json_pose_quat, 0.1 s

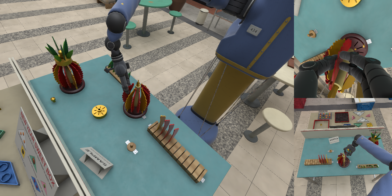R 803 -413 189, -1 41 -91, -63 -71 -31, 0, tips 0 -20 177, 15 0 170, -15 0 170. Base. Camera 1217 13 813, -55 -36 -76, -67 74 13
{"arm": {"position": [0.803, -0.413, 0.189], "rotation": [0.195, -0.923, 0.324, 0.074], "gripper": 0.000, "thumb": [0.000, -0.020, 0.177], "index": [0.015, 0.000, 0.170], "middle": [-0.015, 0.000, 0.170]}, "base": [0.000, 0.000, 0.000]}

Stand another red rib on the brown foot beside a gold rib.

{"arm": {"position": [0.803, -0.413, 0.187], "thumb": [0.000, -0.011, 0.174], "index": [0.015, -0.007, 0.166], "middle": [-0.015, -0.006, 0.166]}}
